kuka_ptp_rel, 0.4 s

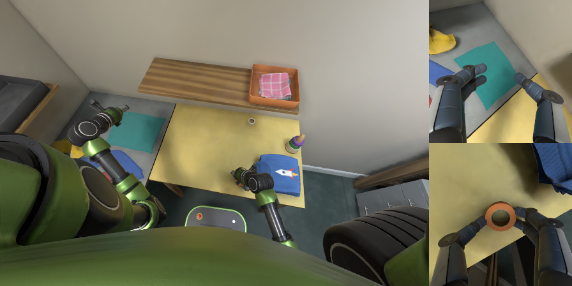R joints -21 -28 119 21 -56 139, 320 -100 20, 6 -4 -100, -58 -81 0, 42, tips 0 -30 145, 12 30 147, -12 28 146. L joints 47 -1 126 50 -79 88, 488 503 269, 59 40 -71, 70 -69 20, 47, tips 0 33 145, 12 -31 146, -12 -32 147. Torso joints 663. Base. Camera 94 9 869, 45 6 -89, 13 -99 0

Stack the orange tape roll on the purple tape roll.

R: PTP_REL {A1 0.35, A2 0.32, A3 7.59, A4 -1.69, A5 -7.49, A6 3.34}
R: GRIP(27.8)
